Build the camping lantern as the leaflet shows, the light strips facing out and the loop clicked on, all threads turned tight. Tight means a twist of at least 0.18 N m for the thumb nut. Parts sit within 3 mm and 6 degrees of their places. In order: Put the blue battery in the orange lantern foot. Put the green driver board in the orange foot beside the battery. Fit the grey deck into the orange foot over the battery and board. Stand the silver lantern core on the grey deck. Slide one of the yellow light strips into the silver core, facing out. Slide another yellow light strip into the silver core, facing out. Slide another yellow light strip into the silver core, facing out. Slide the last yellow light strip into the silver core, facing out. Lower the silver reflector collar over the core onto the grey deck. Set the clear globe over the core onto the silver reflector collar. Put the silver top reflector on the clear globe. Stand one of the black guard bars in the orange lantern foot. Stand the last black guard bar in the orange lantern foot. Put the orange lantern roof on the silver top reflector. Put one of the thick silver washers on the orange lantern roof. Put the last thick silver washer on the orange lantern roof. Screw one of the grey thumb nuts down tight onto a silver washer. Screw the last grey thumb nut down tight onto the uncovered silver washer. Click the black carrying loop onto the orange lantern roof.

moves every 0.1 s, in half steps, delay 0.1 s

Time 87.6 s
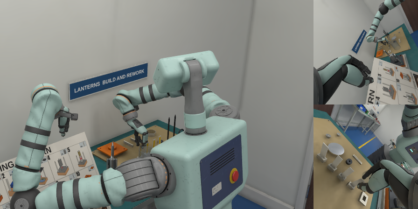C523 R496719665500600500574500432007t513525605i513552605m505537562e544651666 L436656565501599517495517402009t513471605i518450605m504450606e424680500

R502498496
hold
hold
Rt500504500i500498500
Rt500506500i501496500
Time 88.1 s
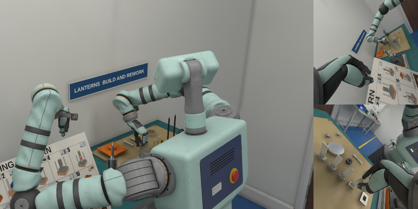C523 R496720664499600500574500432007t513526605i513552605m505537562e544652666 L436656565501599517495517402009t513471605i518450605m504450606e424680500

hold
Rt500505500i501496500
Rt500505500i500496500
Rt500505500i500496500
